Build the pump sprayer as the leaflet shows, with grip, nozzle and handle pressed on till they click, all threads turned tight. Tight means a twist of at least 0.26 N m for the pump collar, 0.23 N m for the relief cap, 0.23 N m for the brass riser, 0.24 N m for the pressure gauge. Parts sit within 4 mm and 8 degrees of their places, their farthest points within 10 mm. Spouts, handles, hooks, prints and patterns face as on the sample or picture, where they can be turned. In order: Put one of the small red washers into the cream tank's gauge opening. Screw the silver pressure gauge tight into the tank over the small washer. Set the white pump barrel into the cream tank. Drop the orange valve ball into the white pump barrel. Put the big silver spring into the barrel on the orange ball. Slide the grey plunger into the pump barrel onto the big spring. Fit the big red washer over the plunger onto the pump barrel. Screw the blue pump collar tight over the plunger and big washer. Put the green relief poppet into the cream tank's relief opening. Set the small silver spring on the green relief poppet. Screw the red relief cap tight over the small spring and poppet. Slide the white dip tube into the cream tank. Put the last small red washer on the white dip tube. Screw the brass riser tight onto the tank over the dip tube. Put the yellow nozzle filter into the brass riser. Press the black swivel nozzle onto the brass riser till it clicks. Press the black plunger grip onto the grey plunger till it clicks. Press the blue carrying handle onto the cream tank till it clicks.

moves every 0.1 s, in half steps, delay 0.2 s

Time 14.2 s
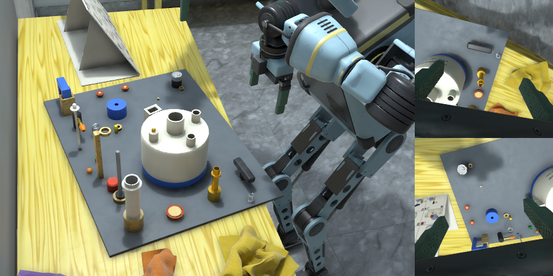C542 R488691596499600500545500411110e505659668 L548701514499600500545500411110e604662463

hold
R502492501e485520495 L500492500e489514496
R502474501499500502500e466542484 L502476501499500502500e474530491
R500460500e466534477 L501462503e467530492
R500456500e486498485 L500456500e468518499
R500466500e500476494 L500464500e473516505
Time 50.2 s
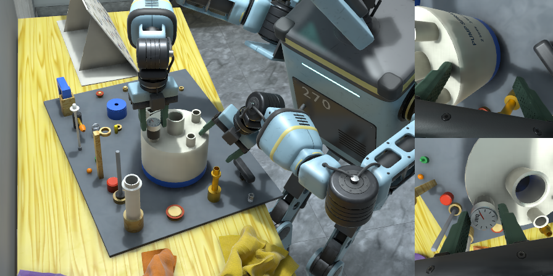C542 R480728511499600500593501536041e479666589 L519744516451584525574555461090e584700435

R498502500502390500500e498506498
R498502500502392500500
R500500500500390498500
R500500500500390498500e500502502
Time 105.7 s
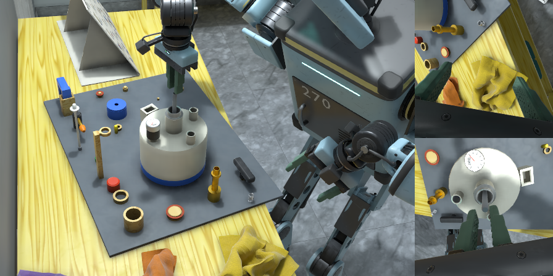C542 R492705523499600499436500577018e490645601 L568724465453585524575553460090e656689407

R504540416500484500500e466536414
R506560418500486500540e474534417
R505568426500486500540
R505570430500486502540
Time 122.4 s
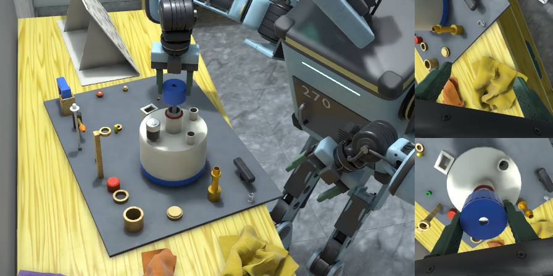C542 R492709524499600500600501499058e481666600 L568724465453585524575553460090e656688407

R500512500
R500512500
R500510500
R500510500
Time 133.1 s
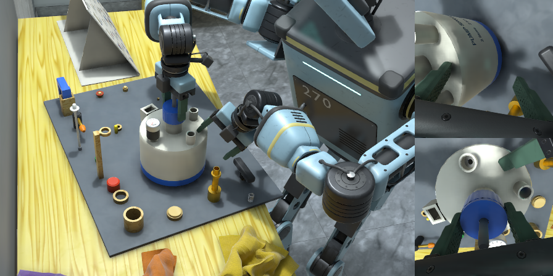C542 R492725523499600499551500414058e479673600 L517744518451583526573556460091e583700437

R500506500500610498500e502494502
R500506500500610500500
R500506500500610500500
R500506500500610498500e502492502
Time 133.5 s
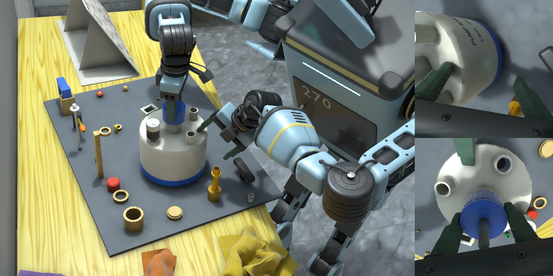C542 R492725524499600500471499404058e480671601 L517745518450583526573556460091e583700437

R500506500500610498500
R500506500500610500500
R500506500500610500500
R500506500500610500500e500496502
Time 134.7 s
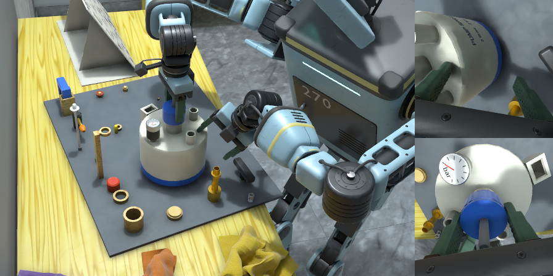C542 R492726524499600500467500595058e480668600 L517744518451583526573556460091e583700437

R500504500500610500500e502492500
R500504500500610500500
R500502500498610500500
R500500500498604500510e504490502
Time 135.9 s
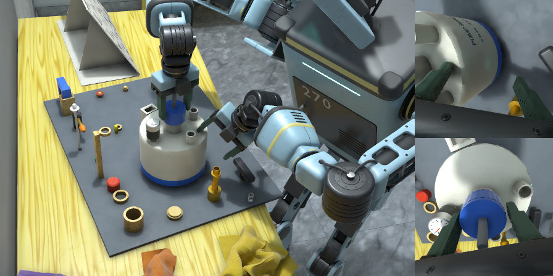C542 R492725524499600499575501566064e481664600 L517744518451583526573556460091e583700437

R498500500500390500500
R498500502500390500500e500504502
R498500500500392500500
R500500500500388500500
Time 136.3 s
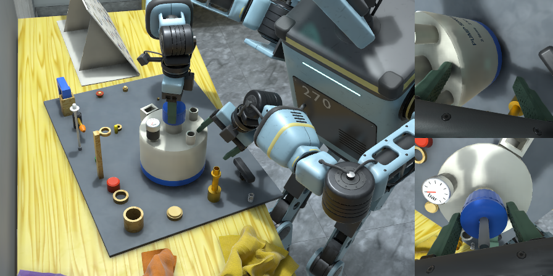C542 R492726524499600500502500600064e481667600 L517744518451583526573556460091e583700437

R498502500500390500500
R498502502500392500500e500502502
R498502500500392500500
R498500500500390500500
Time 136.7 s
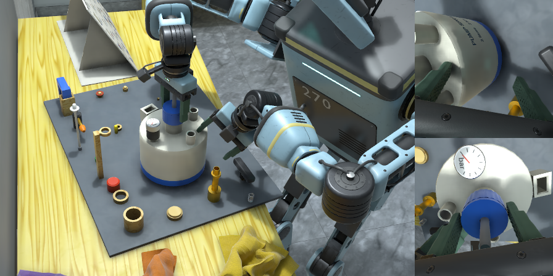C542 R492726524499600500427500568064e480668600 L517744518451583526573556460091e583700437

R498502500500388500500
R498502500500390500500e500502504
R500500500500392500500
R500500500500392500500
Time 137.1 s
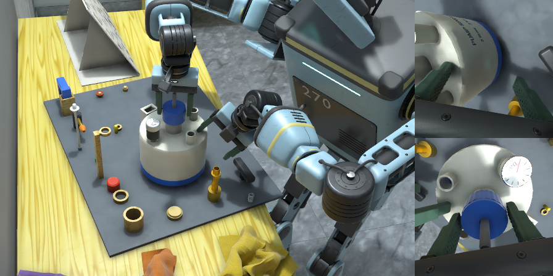C542 R492726523499600500400499492064e480670600 L517744518451583526573556460091e583700437

R498500500500392500500
R498502500500390500500e500502502
R498502500500390500500
R498500500500390500500
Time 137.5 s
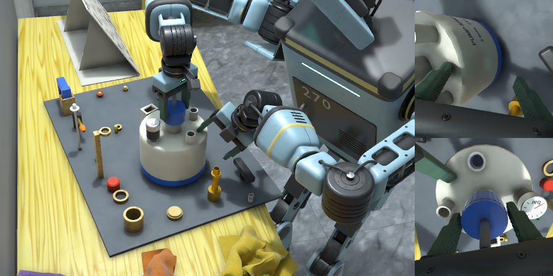C542 R492725523499600499439499421064e480671600 L517744518451583526573556460091e583700437

R498500502500390500500e500502500
R498502502502390500500
R500502500502390500500
R500502500500392500500
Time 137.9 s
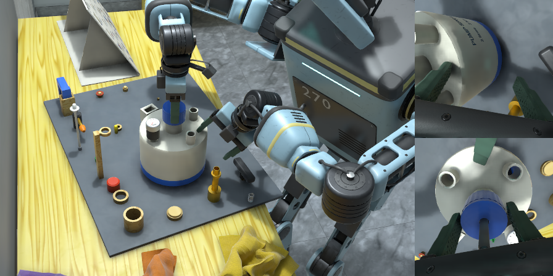C542 R492725524499600499518499402064e480672601 L517744518451583526573556460090e583700437

R498500500500390500500e500504500
R498502500500390500500
R498500500500390500500
R498500500500398500500e498504500
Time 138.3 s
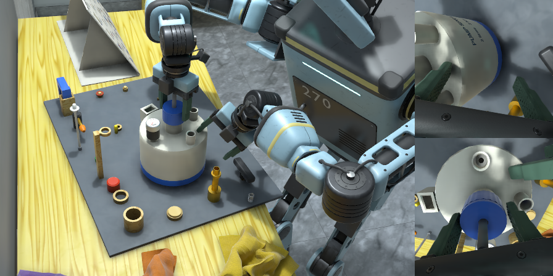C542 R492726524499600499585501447064e479673600 L517744518451583526573556460091e583700437

R498500500500436500500
hold
hold
R498502500500500500485
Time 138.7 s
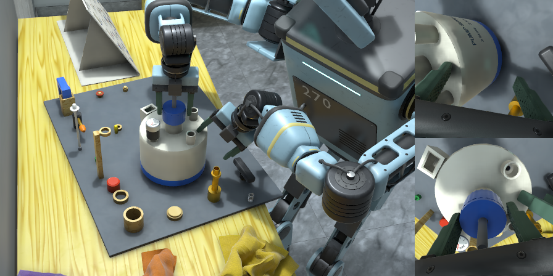C542 R492725523499600499600501504064e479674600 L517744518451583526573556460091e583700437

hold
hold
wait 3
R500502500500546498500
R500502500500592498500e500496500
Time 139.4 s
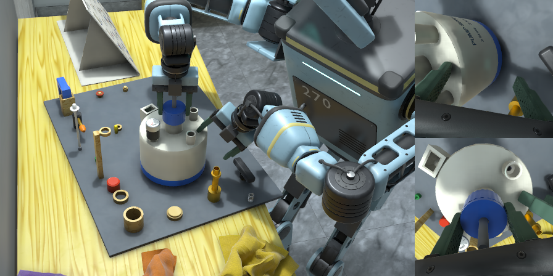C542 R492725523499600499600501504058e479674600 L517744518451583526573556460091e583700437

R500502500500608500500
R500502500500608498500e500492498
R500502500500608498500
R500502500500608498500
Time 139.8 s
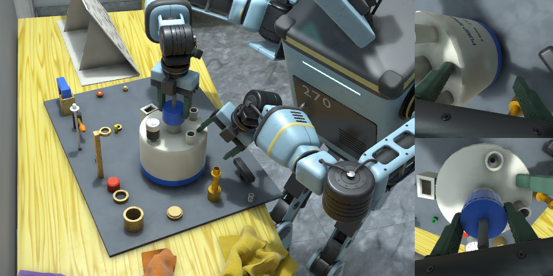C542 R492726523499600499588501452058e479674600 L517744518451583526573556460090e583699437

R500502500500610498500e502492502 Le493502505
R500502500500608500500
R500502500498608500500
R500502500498610500500e502496500
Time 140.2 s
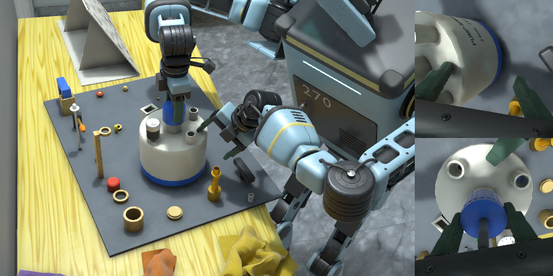C542 R492726524499600500524500403058e479672600 L517744518451583526573556460091e583699437

R500502500498610500500
R500502500498608500500e504490502
R500502500498608500500
R500502500498606500500
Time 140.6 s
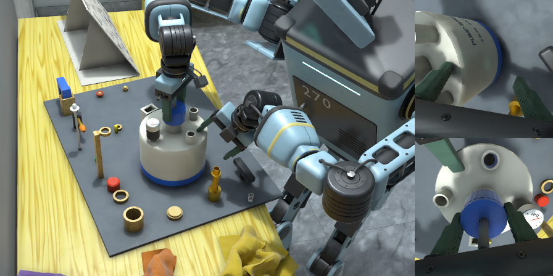C542 R492726524499600500445500416058e480671600 L517744518451583526573556460091e583699437

R500502500498586500500
R500502500498562500500
R500502500498554500500e502494498
R500502500500552500500
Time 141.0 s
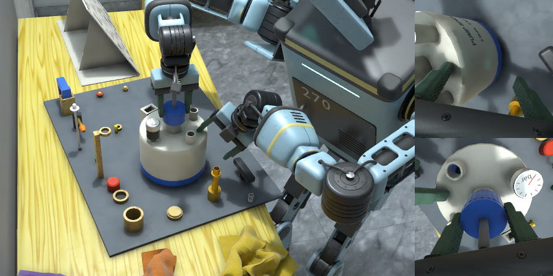C542 R492726524499600500403499476058e480670600 L517744518451583526573556460091e583700437

R500502500500550500500
R500502500500552500500
R500502500500552500500
R500502500500552500500
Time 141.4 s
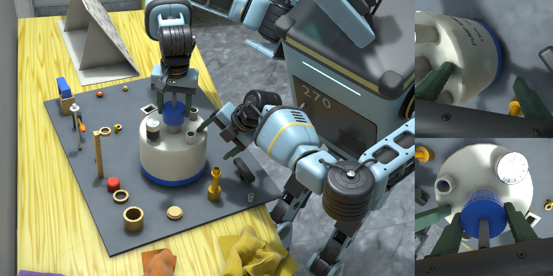C542 R492726524499600500401500516058e480669601 L517744518451583526573556460091e583699437

R500502500500552500500e502492500
R500502500500550500500
R500502500500550500500
R500502500500552500500
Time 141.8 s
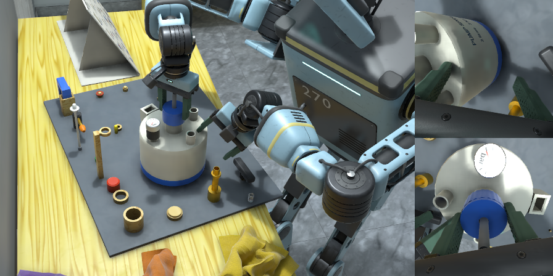C542 R492726524500600500415500553058e480669601 L517744518451583526573556460091e583699437

R500502500500552500500
R500502500500552500500
R500502500500550500500e502492500
R500502500500550500500
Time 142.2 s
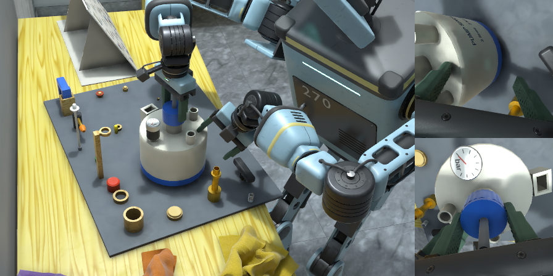C542 R492726524500600500442500581058e480668601 L517744518451583526573556460091e583699437

R500502500500552500500
R500502500500552500500
R500502500500552500500
R500502500500552500500
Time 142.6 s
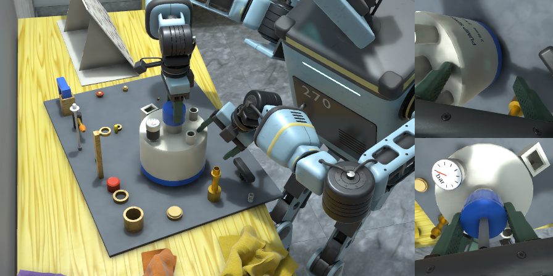C542 R492726524499600499477500597058e481667601 L517744518451583526573556460091e583699437

R500502500500552500500e502492498
R498500500500494500500 L500500500500500500500
hold
hold
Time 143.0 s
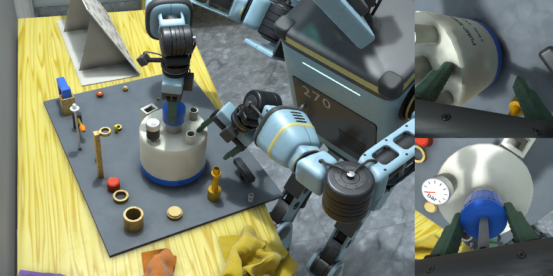C542 R492726524499600499515501599058e481667601 L517744518451583526573556460091e583699437

R500500500
hold
R500500500500500500500 L500502500
R500500500500512500500 L500508500498500496500
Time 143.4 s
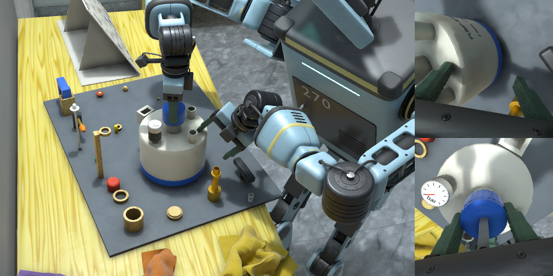C542 R492726524499600499504501600058e481667601 L517744518450583527572556460090e583700437

R500500500500524500500 L500514500497500494500
R500500500500522500500 L500516500497500494500
hold
hold
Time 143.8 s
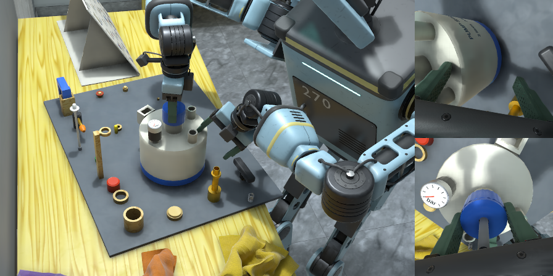C542 R492726524499600499511501599058e481667601 L517744518451583526573555460090e582699437

hold
R498500500500500500500
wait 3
R498500500500500500510 L504500496
R498498500500500500508 L511482493
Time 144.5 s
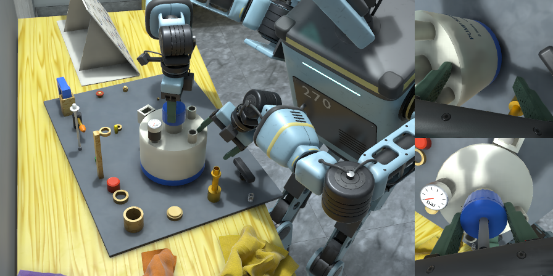C542 R492726524499600499514501599058e481667601 L517744518451583526573556460091e583700437

R500488498500504500500 L522456482
R502476498 L535442469
R502468498 L551452453e543466452
R496464500500498502500 L563468438e560474442
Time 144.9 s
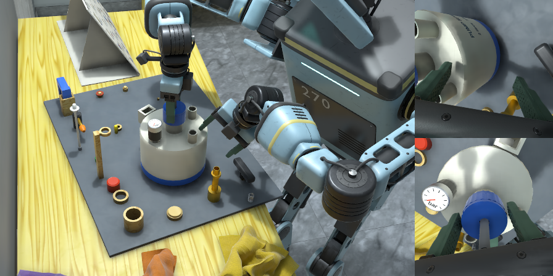C542 R492725524499600499515501599066e481667601 L520740516453584525574553459090e584697435

R474458501501484508500 L567478430
R445456505503466514460 L570486427
R415476503500448524460 L568488426
R397504504497436530460 L568490428e598492448
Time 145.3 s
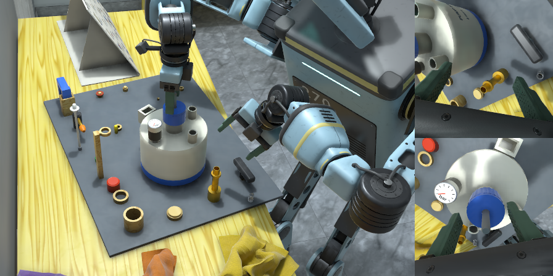C542 R489717524497600499511501599066e482664601 L533731504453585525574553459090e596691423

R391522505493432531465 L568490428e603490454
R393530503489434529500 L567488430e608492463
R401544502487438527500 L568488428e618494470
R410558499485442525500 L568488428e623494478
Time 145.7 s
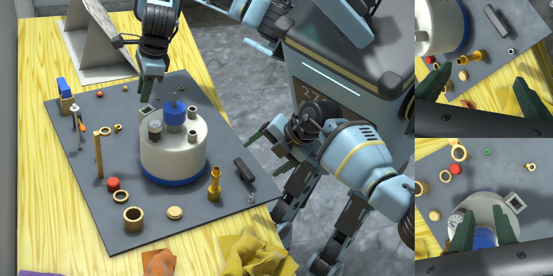C542 R469715525479597491467501594020e482668607 L548729488453585525574553459090e618690411

R426576499486450521500 L568490428e624496488
R442586498486460515500 L566490428e627496499
R456594500489470511500 L563490430e622494510
R468598501491478507500 L561490436
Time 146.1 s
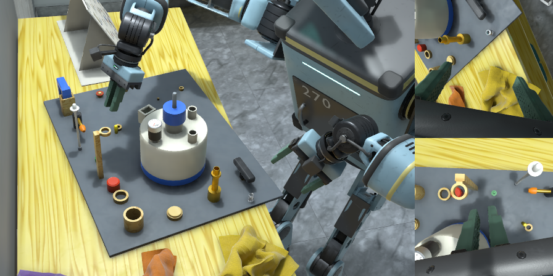C542 R449727524470591471430500571014e484677616 L563726472453585525574553459090e645689406

R480604500493486505500 L547492449
R488600501496492504500 L532494465
R494580501e493512487 L516498482
R498554500498498500500
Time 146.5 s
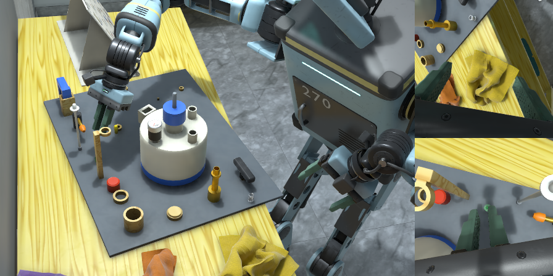C542 R441748524471587460418499558014e484684617 L576724458453585525574553459090e670688409

R500526498
hold
hold
R500506496
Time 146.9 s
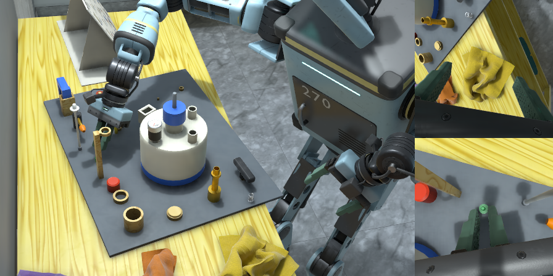C542 R440761524471586458417499556014e483686615 L578724456453585525574553459090e673688410

R499512492500502500500
R497516490
R495516489
R495514493
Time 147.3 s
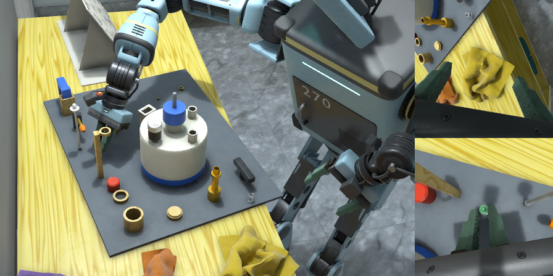C542 R440762523471586458417500556014e482686614 L578724456453585525574553459090e673688410

R494512495
R498508496
hold
R500500500
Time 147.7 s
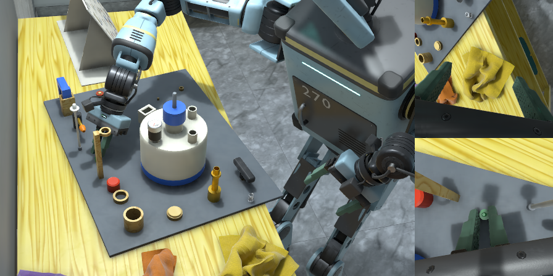C542 R439766522471586459418500557014e481687611 L578724456453585525574553459090e673688410

R500500500500500500486
hold
hold
hold
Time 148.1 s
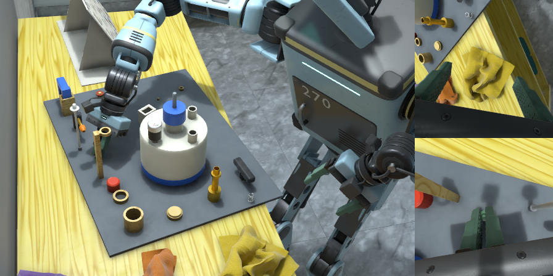C542 R439766521471586458417500556005e481687610 L578724456453585525574553459090e673688410

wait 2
R500494500
R500488502
R501480506
R505476513
R507478515
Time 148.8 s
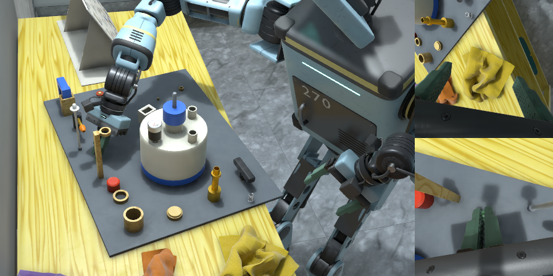C542 R439765521471586458418500557005e481687611 L578724456453585525574553459090e673688410

R507480513
R505470507500500498500
R504456502500498498500
R512434501500494500500
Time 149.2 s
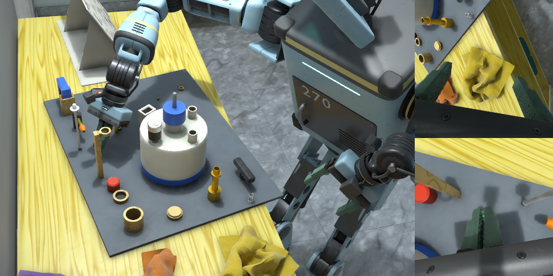C542 R440760524471586458417499556005e483686615 L578724456453585525574553459090e673688410

R524418502500488500500
R538410504500482500500
R550414507500476500500
R559418508500470498500
